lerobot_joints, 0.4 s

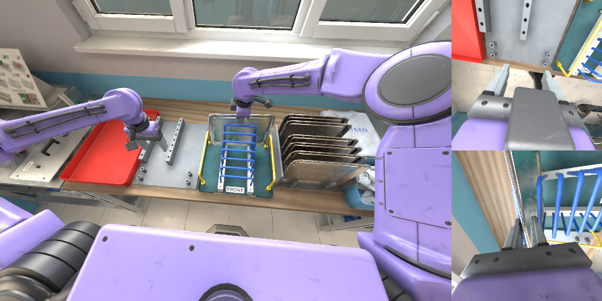R joints 128 0 39 81 -35 -56 -24, 589 -18 1054, 27 2 -96, -96 -7 -28, 21. L joints 138 72 39 122 -53 -94 71, 419 310 1040, 0 0 -100, -1 -100 0, 70. Torso joints 828. Base. Head 5 58. Camera 118 6 1530, 53 5 -85, 9 -100 0
{"right_j1.pos": 127.8, "right_j2.pos": 0.2, "right_j3.pos": 39.3, "right_j4.pos": 81.1, "right_j5.pos": -34.8, "right_j6.pos": -56.5, "right_j7.pos": -24.2, "right_grip.pos": 22, "left_j1.pos": 137.9, "left_j2.pos": 71.7, "left_j3.pos": 38.7, "left_j4.pos": 122.3, "left_j5.pos": -52.5, "left_j6.pos": -94.1, "left_j7.pos": 71.3, "left_grip.pos": 75, "t1.pos": 828.4, "forward.pos": 0.0, "left.pos": 0.0, "turn_left.pos": 0.0, "pan.pos": 5.0, "tilt.pos": 58.0}

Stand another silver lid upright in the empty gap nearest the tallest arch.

{"right_j1.pos": 134.5, "right_j2.pos": 5.4, "right_j3.pos": 41.8, "right_j4.pos": 86.6, "right_j5.pos": -32.7, "right_j6.pos": -61.4, "right_j7.pos": -23.3, "right_grip.pos": 22, "left_j1.pos": 138.0, "left_j2.pos": 71.7, "left_j3.pos": 38.7, "left_j4.pos": 122.4, "left_j5.pos": -52.5, "left_j6.pos": -94.2, "left_j7.pos": 71.4, "left_grip.pos": 75, "t1.pos": 828.2, "forward.pos": 0.0, "left.pos": 0.0, "turn_left.pos": 0.0, "pan.pos": 4.9, "tilt.pos": 57.9}
